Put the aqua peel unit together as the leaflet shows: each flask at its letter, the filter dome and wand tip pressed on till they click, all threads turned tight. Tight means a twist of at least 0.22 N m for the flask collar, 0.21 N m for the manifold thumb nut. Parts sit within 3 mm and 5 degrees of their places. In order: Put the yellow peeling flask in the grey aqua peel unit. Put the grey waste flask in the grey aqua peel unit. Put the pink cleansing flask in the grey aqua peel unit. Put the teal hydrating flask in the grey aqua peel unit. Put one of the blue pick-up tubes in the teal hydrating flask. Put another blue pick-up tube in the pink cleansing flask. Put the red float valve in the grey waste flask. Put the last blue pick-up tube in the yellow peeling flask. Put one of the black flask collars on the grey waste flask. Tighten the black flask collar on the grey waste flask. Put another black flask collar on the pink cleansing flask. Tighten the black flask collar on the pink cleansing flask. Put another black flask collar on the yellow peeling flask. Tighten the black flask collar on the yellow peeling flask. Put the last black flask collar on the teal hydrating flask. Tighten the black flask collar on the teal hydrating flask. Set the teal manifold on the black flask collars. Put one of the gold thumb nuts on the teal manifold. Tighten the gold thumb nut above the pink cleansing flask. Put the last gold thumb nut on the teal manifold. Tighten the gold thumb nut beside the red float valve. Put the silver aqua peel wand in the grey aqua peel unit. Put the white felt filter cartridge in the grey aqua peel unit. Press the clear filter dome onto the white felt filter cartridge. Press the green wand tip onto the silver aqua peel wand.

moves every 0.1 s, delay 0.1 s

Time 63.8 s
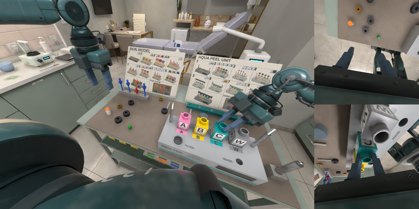C543 R563588307449586491515499401027e627545246 L450561335499600500593501463064e393503287

L499501512506503498500
L499501516509505497500e496504497
L499500521511506496500e495504495
L499499526514508496500e493507495
L498498531517510497500e492509496
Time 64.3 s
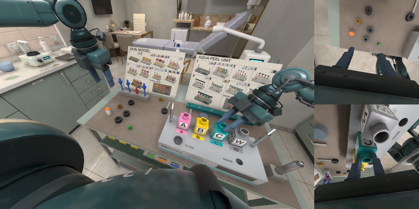C543 R563588307449586491515499401027e627545246 L449561341503599511591502458064e391505286

L498496534520511497500e491510495
L499493536522513498500e490512494
L500489538525515499500e490515495
L501484539527517500500e490517495
L503479539530518502500e490518496
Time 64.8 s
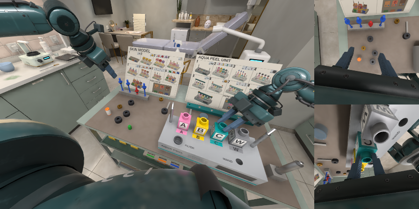C543 R563588307449586491515499401027e627545246 L449559361515587546579518441064e386511284

L504474537533519504500e490519496
L506470534535521506500e490521496
L509465529536521507500e491523497
L512461523538520508500e492526499
L514457517540519509500e493526500
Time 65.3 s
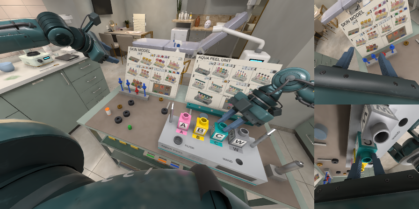C543 R563588307449586491515499401027e627546246 L451546378532555577555556438064e381521282

L515456510541519510500
L516457502541518511500
L518459495541517510500
L520463488540517510500
L522470483539517511500
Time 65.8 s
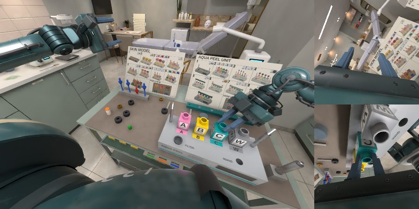C543 R563588307449586491515499401027e627545246 L461521383560495580523597489064e379535283

L524479479537517512500
L527490476535517514500
L530501473534517516500
L531512473532518518500
L532522473530519520500e515513522
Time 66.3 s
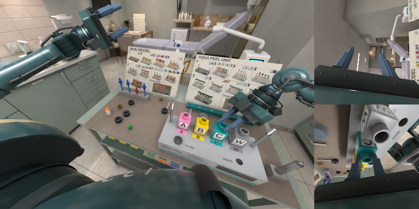C543 R563588307449586491515499401027e627545246 L473512373583470546507589545064e382549291

L532531474528519523500
L530539477526518525500
L526547481524518527500
L521550486522517528500
L515551490520516530500
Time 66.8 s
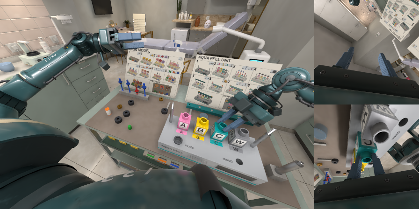C543 R563588307449586491515499401027e627545246 L489528359600495502501555584064e391555303

L508550495518515531500
L501548500517514531500
L494544505515513531500
L489537509513511531500
L485530511512508530500
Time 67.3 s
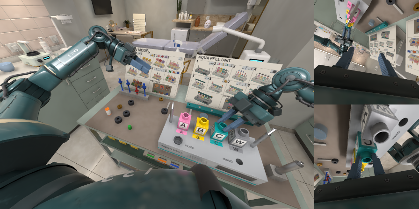C543 R563588307449586491515499401027e627545246 L493557356580557481508521597064e403553314

L482523512511506528500
R500500500500500499500 L479516514510505527500
L478510514509504526500
L479505513507502523500
L481501512506501521500
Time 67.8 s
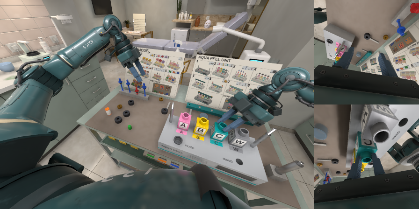C543 R563588307450586491516499401027e627545246 L484567363543590488512508599064e412546321

L482498511505500518500
L484496508505500515500
L486495506504500513500
L490495505503500511500
L493496504502499507500
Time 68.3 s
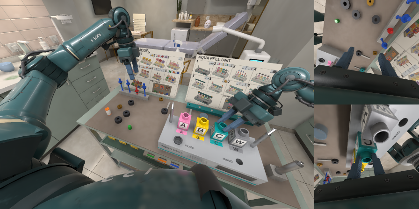C543 R563588307450586491515499401027e627545246 L474566369508600498512501599064e417541324

L496497502501499504500
L498499501
hold
hold
R500500500500500500512
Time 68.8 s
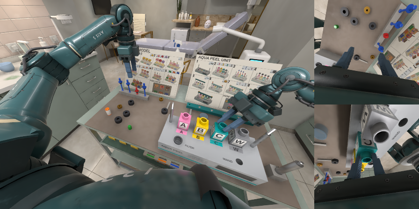C543 R563588307450586491516499401027e627545246 L472565370500600500511500599064e419539325

hold
hold
hold
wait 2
L500500500500500500468
R501493499 L502504505500498500500
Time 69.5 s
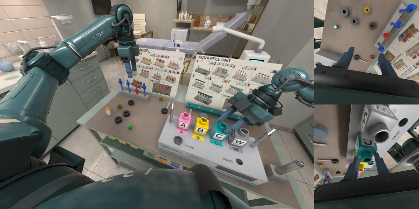C543 R563588307450586491516499401039e627545246 L472565370500600500511500599064e419539325

R503484498500501498500 L506511511500496500500e507498503
R514477491501502494500 L512521521500493501500e514493505
R528474481501503490500 L516528530500489501500e523496508
R538476473501504488500 L518532534500487501500
R542480469501504488500 L518536533500488501500
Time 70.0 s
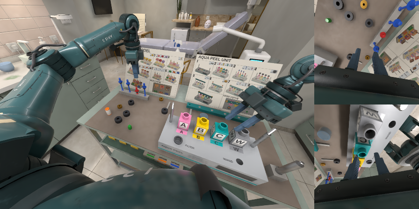C543 R567580304455589493513499401039e629540241 L475572376499600500503500600032e425537327

R543483468501504487500 L513533523500491500500
R544484467501504487500 L506525511501494500500
R544486467501504487500 L501513504
R545488466500504487500 L500505501
R546492466500504487500
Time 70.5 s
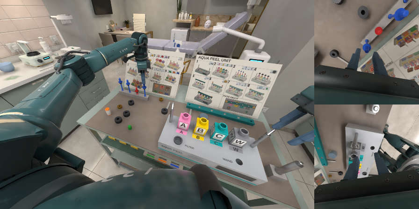C543 R592570286479598499504500400039e634536220 L482588388498600499486501599032e436542330

R544496468500504487500
R533503475499503489500
R521509485499502493500
R510509493499501496500
hold
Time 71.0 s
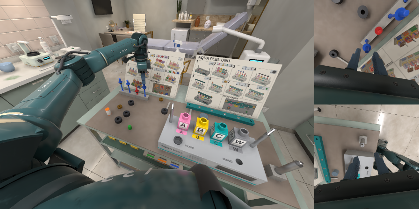C543 R611569272498600500498500400039e634538204 L482588388499600500486500599032e436543330

hold
hold
L501505500
L501511500
L501516501
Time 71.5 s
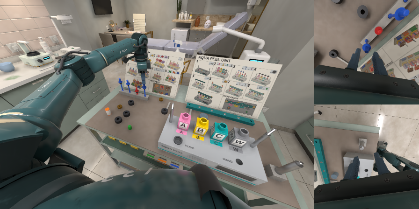C543 R612570271500600499498499400039e634539203 L482589388499600500486500599032e436543330

L500517501
L500514500
L500508500
hold
L500501500
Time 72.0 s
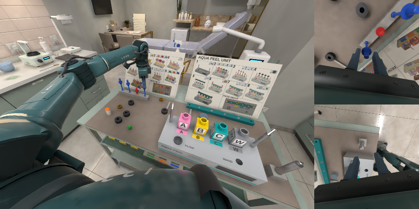C543 R612570271500600499498499400039e634539203 L482596389499600500486500599032e436546330

L500500500500500500475
hold
hold
hold
hold
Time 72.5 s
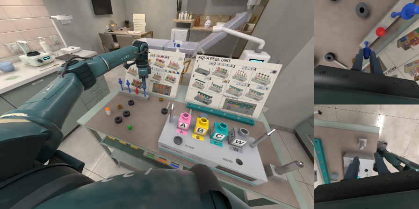C543 R612570271500600499498499400039e634539203 L482596389498600500486500599013e436546330

hold
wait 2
L500489499
L501475499
L503459496500505500500
L508449492500510500500
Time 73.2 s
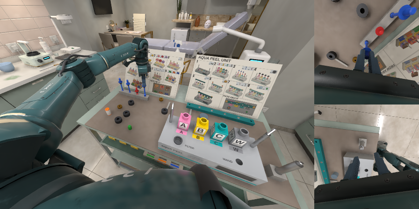C543 R612570271500600499498499400039e634539203 L482593388499600500486500599011e436544330

L517449483500512500500
L526455475499513500500
L533464468500514500500e509476499
L538472464500514500500e509473497
L540479460500514500500e511476497
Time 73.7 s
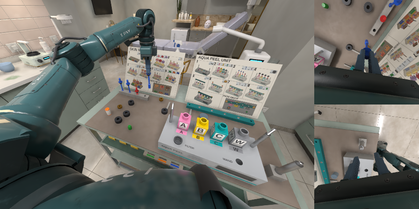C543 R612570271500600499498499400039e634538203 L493566378499600500508500600011e439532330

L541483459499514500500e515479497
L542488459499514500500e519485498
L542491459499513500500e521490498
L543493458500513500500e524490497
L543494458500514500500e528486495
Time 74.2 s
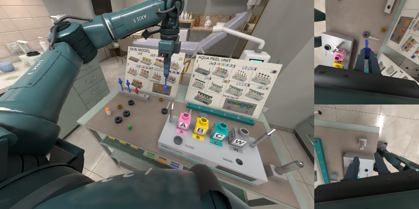C543 R612570271500600499498499400039e634539203 L515558356498600500534500594011e448522328

L543495458500514500500e530487494
L542496458499514499500e532492494
L542497458499514499500e535494492
L543497459500514500500
L543497458500514500500
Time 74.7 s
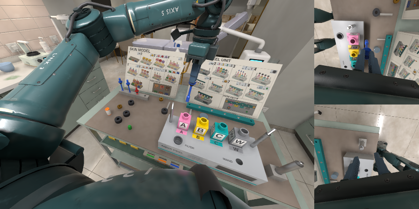C543 R612570271500600499498499400039e634538203 L537555333498600500557501582011e465516325

L543498458500513499500
L542500459500513499500
L539502461500513500500
L528509472500509500500
L515514486500505500500
